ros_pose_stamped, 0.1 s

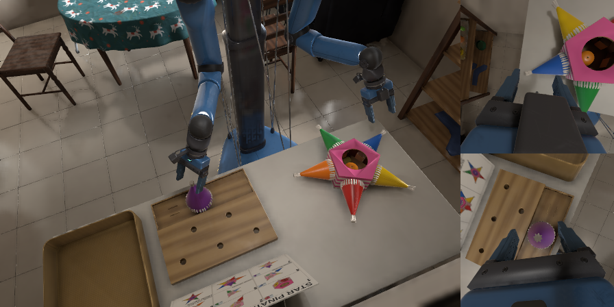R 372 -410 178, 28 -44 -86, -84 -54 0, 80. L 391 335 188, 47 18 -86, -1 -98 -21, 70. Base. Camera 900 -361 1094, -53 11 -84, 35 93 -10
right_pose: {position: {x: 0.3723, y: -0.4101, z: 0.1775}, orientation: {x: 0.845, y: -0.463, z: 0.234, w: 0.129}}
right_gripper: {position: 0.0802}
left_pose: {position: {x: 0.3905, y: 0.3353, z: 0.1876}, orientation: {x: -0.965, y: 0.029, z: -0.241, w: 0.101}}
left_gripper: {position: 0.0697}
base: {forward: 0.0000, left: 0.0000, turn_left: 0.000}

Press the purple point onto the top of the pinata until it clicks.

right_pose: {position: {x: 0.3724, y: -0.4081, z: 0.1383}, orientation: {x: 0.844, y: -0.463, z: 0.237, w: 0.129}}
left_pose: {position: {x: 0.3905, y: 0.3354, z: 0.1877}, orientation: {x: -0.965, y: 0.029, z: -0.241, w: 0.101}}
base: {forward: 0.0001, left: 0.0001, turn_left: 0.000}
